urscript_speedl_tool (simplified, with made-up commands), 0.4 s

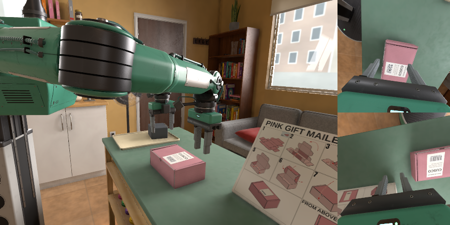R 110 240 593, -2 100 -1, -50 0 87, 36. L -25 249 837, 2 100 1, 87 -3 49, 80. Base. Camera 436, 0 21 98, 100 -1 0

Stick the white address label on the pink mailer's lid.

right: speedl(in_tool([0.000, 0.001, 0.000, 0.00, 0.00, 0.00]), a=5)
right: rq_move(172)
left: speedl(in_tool([0.170, -0.061, -0.057, 0.00, 0.00, 0.00]), a=5)
left: rq_move(69)
set_base([0.000, 0.000, 0.000])
